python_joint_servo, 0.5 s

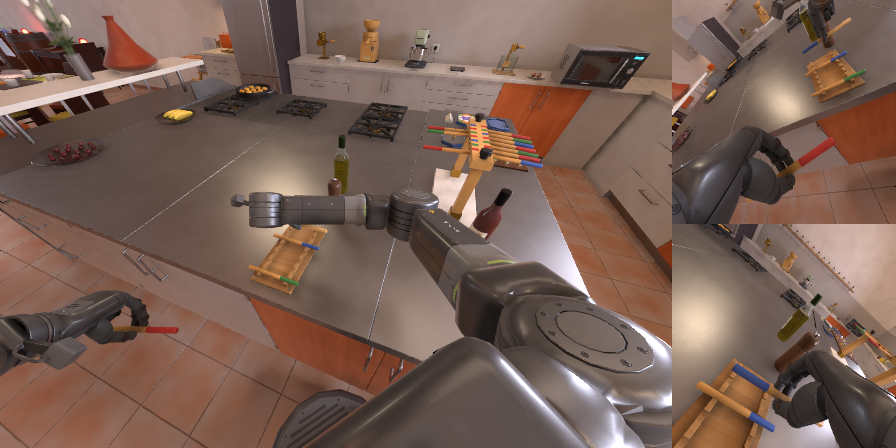R joints 69 25 -78 94 25 -111 105, 540 -170 124, 12 -14 -98, 64 -75 19, 7, tips 15 35 124, 24 57 126, 6 58 125, -10 42 56, -22 42 51. L joints 100 72 -112 126 64 -45 34, 402 239 140, 0 0 -100, -86 50 0, 7, tips 15 -36 124, 24 -58 125, 6 -58 125, -10 -43 55, -22 -42 51. Torso joints 390. Base. Head -28 45. Camera 64 -37 605, 62 -33 -71, -47 -88 0
right.servo_j([1.196, 0.437, -1.358, 1.634, 0.433, -1.938, 1.831])
right.gripper.move(0.007)
right.move_thumb(0.015, 0.035, 0.124)
right.move_index(0.024, 0.057, 0.126)
right.move_middle(0.006, 0.058, 0.125)
right.move_ring(-0.010, 0.042, 0.056)
right.move_little(-0.022, 0.042, 0.051)
left.servo_j([1.738, 1.260, -1.961, 2.200, 1.123, -0.781, 0.590])
left.gripper.move(0.007)
left.move_thumb(0.015, -0.036, 0.124)
left.move_index(0.024, -0.058, 0.125)
left.move_middle(0.006, -0.058, 0.125)
left.move_ring(-0.010, -0.043, 0.055)
left.move_little(-0.022, -0.042, 0.051)
torso.move(0.390)
base.move(0.000, 0.000, 0.000)
head.move(-0.492, 0.786)

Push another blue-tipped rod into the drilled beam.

right.servo_j([1.322, 0.673, -1.249, 1.617, 0.525, -1.825, 1.568])
right.gripper.move(0.000)
right.move_thumb(0.016, 0.049, 0.120)
right.move_index(0.023, 0.051, 0.124)
right.move_middle(0.006, 0.052, 0.123)
right.move_little(-0.021, 0.041, 0.052)
left.servo_j([1.738, 1.262, -1.961, 2.200, 1.124, -0.779, 0.588])
left.gripper.move(0.000)
left.move_thumb(0.016, -0.049, 0.119)
left.move_index(0.023, -0.052, 0.123)
left.move_middle(0.006, -0.052, 0.122)
left.move_ring(-0.010, -0.042, 0.056)
left.move_little(-0.021, -0.042, 0.051)
head.move(-0.490, 0.786)
